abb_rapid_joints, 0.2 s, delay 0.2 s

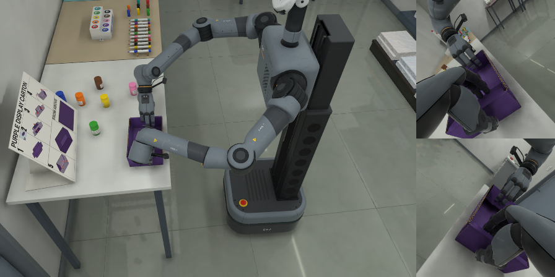R joints 69 37 -70 75 110 -53 -54, 613 7 840, 2 8 -100, -2 100 8, 24, tips 17 26 123, 25 67 124, 6 67 124, -13 40 67. L joints 47 54 -41 78 109 -72 -69, 609 211 850, 2 -12 -99, -4 99 -12, 48, tips 17 -15 123, 26 -78 125, 6 -80 125, -13 -40 67. Torso joints 616. Base. Camera 453 1104 1989, -6 -65 -76, -100 7 2
T_ROB_R: MoveAbsJ [68.8,37.3,-70.2,75.4,110.3,-53.2,-53.5], vmax, fine, tool0;
T_ROB_R: g_MoveTo 23.7;
T_ROB_R: Set_thumb [17.0,26.4,123.4];
T_ROB_R: Set_index [25.3,66.5,124.4];
T_ROB_R: Set_middle [5.6,66.5,124.2];
T_ROB_R: Set_ring [-13.1,39.9,66.7];
T_ROB_L: MoveAbsJ [46.8,53.9,-41.3,78.1,108.7,-72.4,-68.6], vmax, fine, tool0;
T_ROB_L: g_MoveTo 47.6;
T_ROB_L: Set_thumb [16.5,-15.0,123.3];
T_ROB_L: Set_index [26.4,-78.2,124.9];
T_ROB_L: Set_middle [5.6,-79.9,125.0];
T_ROB_L: Set_ring [-13.1,-40.5,66.6];
Set_torso [616.1];
Set_base [0.0,0.0,0.0];

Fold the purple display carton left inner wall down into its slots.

T_ROB_R: MoveAbsJ [68.5,36.2,-70.4,73.6,110.7,-54.1,-54.2], vmax, fine, tool0;
T_ROB_R: g_MoveTo 24.4;
T_ROB_R: Set_thumb [16.8,25.8,123.8];
T_ROB_R: Set_index [24.8,66.8,124.5];
T_ROB_R: Set_middle [5.6,65.8,123.5];
T_ROB_R: Set_ring [-13.1,39.9,70.2];
T_ROB_L: MoveAbsJ [48.9,53.8,-44.9,79.7,103.4,-72.3,-64.3], vmax, fine, tool0;
T_ROB_L: g_MoveTo 41.7;
T_ROB_L: Set_thumb [16.5,-20.0,124.3];
T_ROB_L: Set_index [26.5,-77.9,124.9];
T_ROB_L: Set_middle [5.6,-79.1,125.1];
T_ROB_L: Set_ring [-13.1,-40.0,66.2];
